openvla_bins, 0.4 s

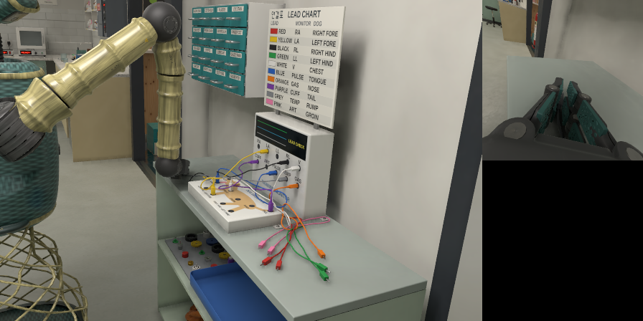R -228 26 1749, 12 4 99, 99 8 -12, 11. Base. Camera 1328, 4 -96 -29

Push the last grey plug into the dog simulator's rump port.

133 98 113 128 128 128 0 128 128 128
